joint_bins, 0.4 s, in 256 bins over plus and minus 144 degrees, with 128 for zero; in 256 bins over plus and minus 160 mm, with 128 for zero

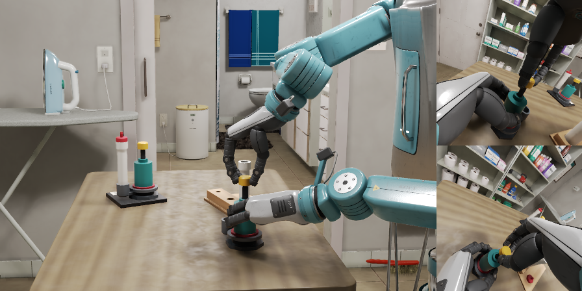R joints 74 -14 -89 81 30 -109 115, 447 111 847, 3 3 -100, 89 -45 1, 18, tips 16 29 124, 21 62 126, 4 61 125. L joints -4 31 -31 114 -27 -25 122, 446 116 775, 45 -77 -45, -87 -50 -1, 34, tips 16 -21 124, 21 -69 125, 4 -70 125. Torso joints 264. Base. Camera 417 1245 1136, 7 -98 -20, -100 -7 0

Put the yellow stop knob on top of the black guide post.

130 134 128 134 131 137 115 71 128 122 129 128 134 129 128 134 128 128 128 128 128 128 128 128 51 128 128 128 128 128 128 128 128 128 128 128 128 128
